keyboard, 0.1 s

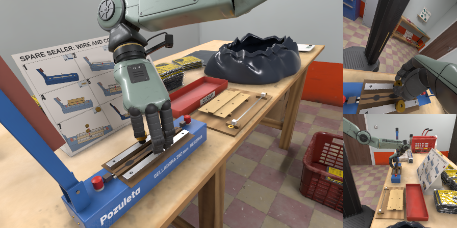R -49 251 358, 0 100 0, 32 0 -95, 16, tips 21 39 148, 31 73 150, 8 74 149, -14 51 67. Base. Camera 352, -4 48 88, 100 9 0

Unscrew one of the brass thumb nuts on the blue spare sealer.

> x15 thumb 0 -3 1 index 0 2 1 middle 0 2 0
